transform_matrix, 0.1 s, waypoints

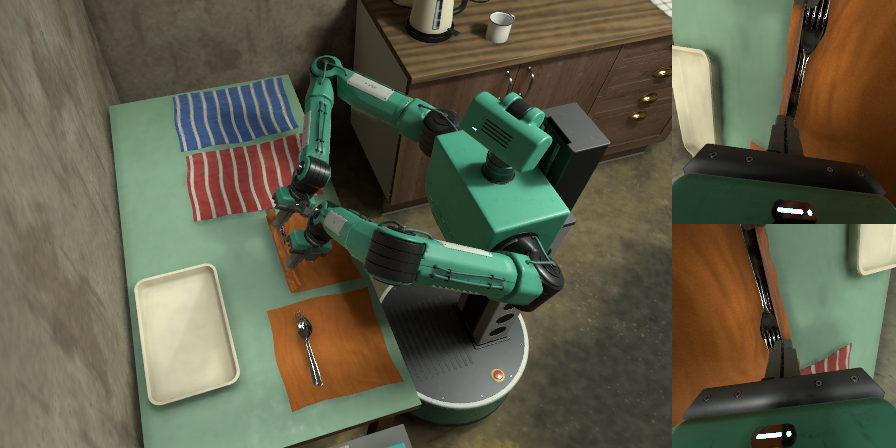R 555 -235 846, 53 1 -85, 85 -2 53, 2. L 554 -90 846, 51 -5 -86, -86 1 -52, 2. Base. Camera 721 729 2139, -20 -56 -80, -95 31 2
right matrix: 0.008 0.850 0.527 0.555 1.000 -0.018 0.014 -0.235 0.022 0.527 -0.850 0.846; gripper: 0.002
left matrix: -0.039 -0.857 0.514 0.554 -0.998 0.012 -0.055 -0.090 0.040 -0.515 -0.856 0.846; gripper: 0.002
base: 0.000 0.000 0.000

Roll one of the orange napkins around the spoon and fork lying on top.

right matrix: 0.007 0.839 0.544 0.552 1.000 -0.017 0.013 -0.235 0.020 0.544 -0.839 0.846; gripper: 0.003
left matrix: -0.039 -0.849 0.527 0.552 -0.999 0.015 -0.051 -0.090 0.035 -0.529 -0.848 0.845; gripper: 0.003
